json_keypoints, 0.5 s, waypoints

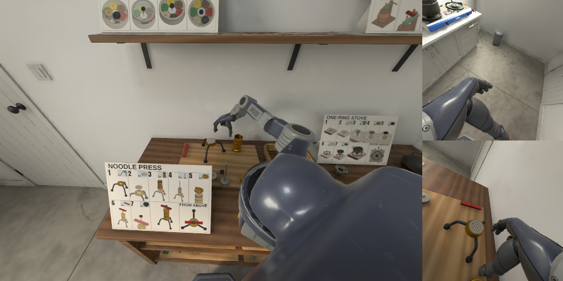R 506 -606 175, 0 1 -100, 98 22 0, 82, tips 15 -2 124, 24 95 125, 6 95 125, -10 42 64, -22 39 59. L 365 458 433, 61 -37 -70, -10 -91 40, 96, tips 15 12 123, 21 -106 124, 4 -106 125, -13 -107 122, -28 -104 102. Base. Head -47 40. Camera 90 -62 685, 52 -56 -65, -73 -69 0
{"right": {"points": [505.3, -607.4, 295.2, 455.8, -617.5, 175.0, 555.3, -595.4, 175.4], "thumb": [15.0, -2.0, 124.5], "index": [23.9, 95.0, 125.5], "middle": [6.2, 94.8, 125.3], "ring": [-10.2, 41.8, 63.8], "little": [-21.5, 38.9, 58.6]}, "left": {"points": [292.3, 502.7, 517.5, 359.5, 405.1, 456.5, 371.2, 510.9, 410.5], "thumb": [15.0, 12.0, 123.1], "index": [21.1, -105.6, 124.2], "middle": [4.0, -106.2, 125.3], "ring": [-12.6, -106.9, 121.5], "little": [-28.2, -104.4, 102.2]}, "base": [0.0, 0.0, 0.000], "head": [-0.814, 0.700]}

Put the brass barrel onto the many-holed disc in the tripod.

{"right": {"points": [445.8, -689.6, 285.1, 395.0, -695.6, 165.1, 496.2, -682.5, 165.0], "thumb": [15.1, -2.6, 124.4], "index": [23.8, 95.5, 125.3], "middle": [6.1, 95.0, 125.3], "ring": [-10.2, 40.5, 65.8], "little": [-20.7, 38.9, 58.7]}, "left": {"points": [293.0, 503.0, 517.3, 360.1, 405.3, 456.3, 371.8, 511.0, 410.1]}, "base": [0.2, 0.2, 0.001], "head": [-0.813, 0.700]}
